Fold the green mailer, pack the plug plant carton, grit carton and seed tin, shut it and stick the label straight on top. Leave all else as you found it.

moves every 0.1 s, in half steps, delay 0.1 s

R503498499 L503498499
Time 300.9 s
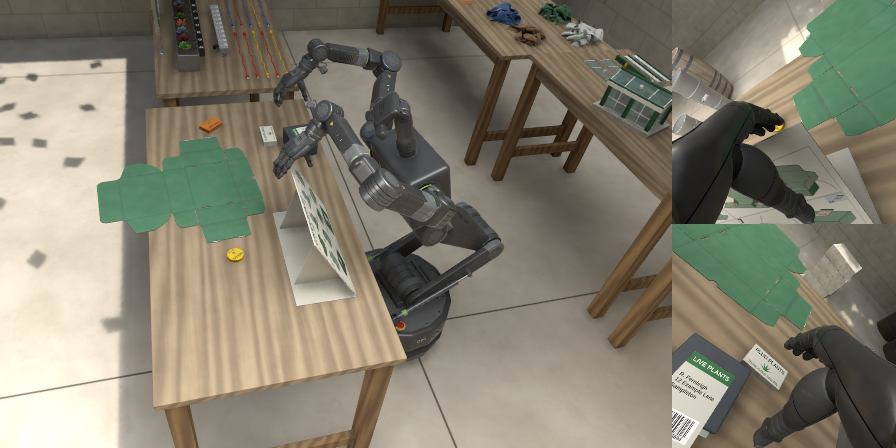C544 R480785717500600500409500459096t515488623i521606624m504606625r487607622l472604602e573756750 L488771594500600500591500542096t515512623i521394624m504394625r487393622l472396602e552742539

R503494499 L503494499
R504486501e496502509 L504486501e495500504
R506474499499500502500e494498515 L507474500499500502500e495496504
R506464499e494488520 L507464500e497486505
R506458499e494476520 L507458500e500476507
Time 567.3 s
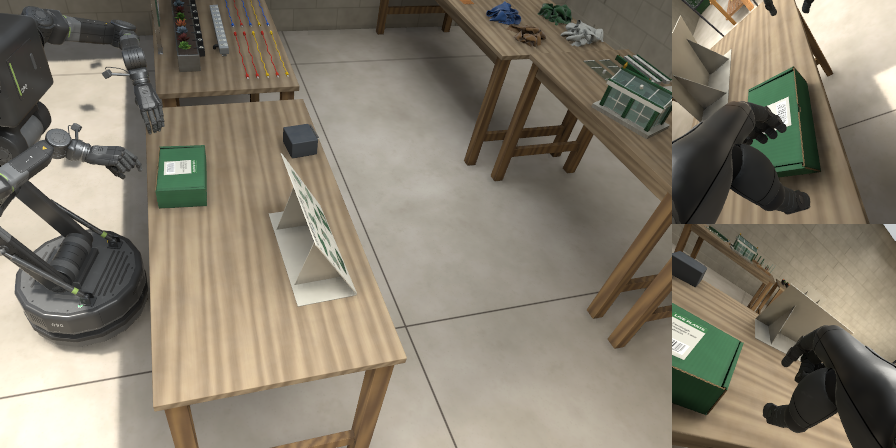C544 R358781587547588508588453508032t515514625i515579625m507543574r490540566l478539560e279749509 L356786656500600505452495588078t515500625i521407625m504407625r488406622l473405607e316749745

L553546441505506493500
L546548444505506493500
L537558450503506495500
R499498502 L526562459
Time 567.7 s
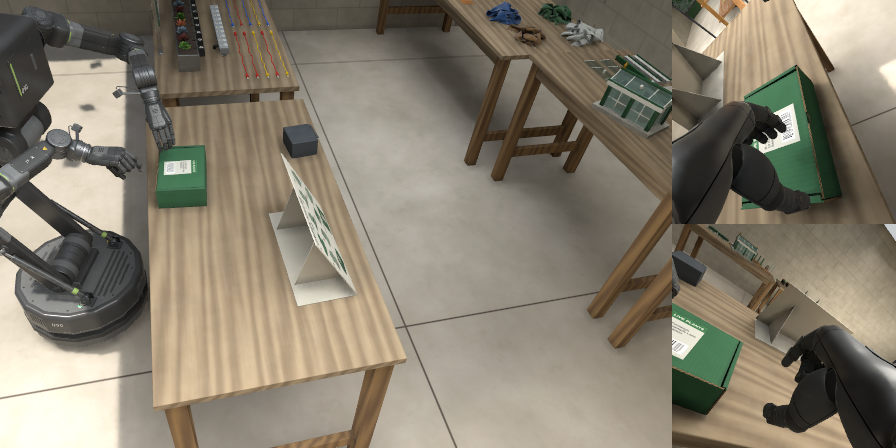C544 R358781586547588508588453507032t515514625i515579625m507543574r490540566l478539560e279749509 L367797644504600509456493589078t515500625i521407625m504407625r488406622l473405607e323755731

L513550477
L504530491499500497500
L499518502
L498514503
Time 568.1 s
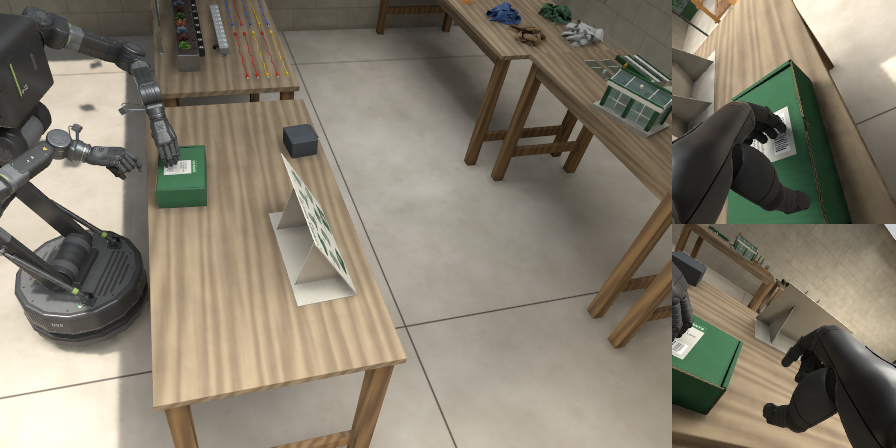C544 R358781586547588508588453508032t515514625i515579625m507543574r490540566l478539560e279749509 L370806640505599510457493590078t515500625i521407625m504407625r488406622l473405607e323758727

L498512503
Li500499501
hold
hold
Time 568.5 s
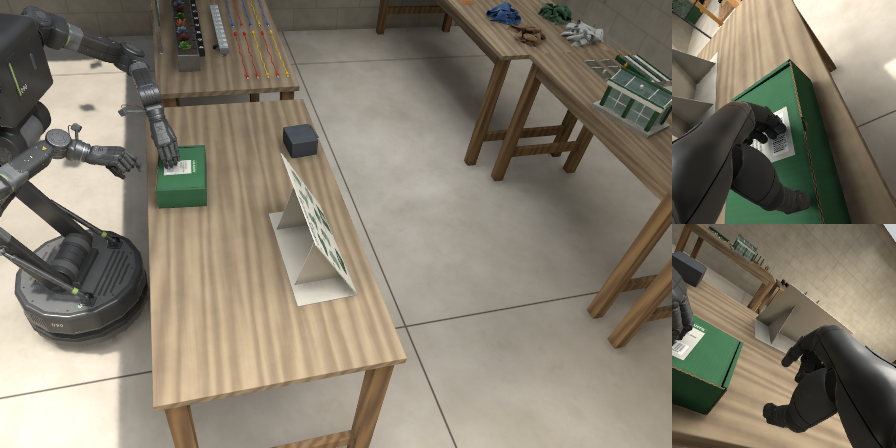C544 R358781587547588508588453508032t515514625i515579625m507543574r490540566l478539560e279749509 L370806640506599508457496590077t515500625i521408625m504407625r488406622l473405607e323759728

Li501498500
L499498504i501497500
L499476504
L491446513502498504500
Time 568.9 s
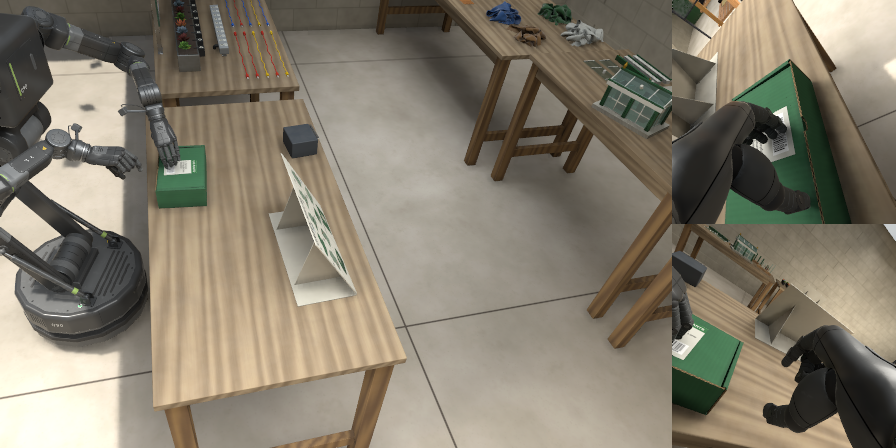C544 R358781587547588508588453508032t515514625i515579625m507543574r490540566l478539560e279749509 L370805640505599509457494590078t515500625i521406626m504407625r488406622l473405607e323758728

L476418532498496503500i500500499
L454416556497494505500i500501500e483460564
R498496503500500500500 L437430573495492507500e466460581
L430442583494492508500
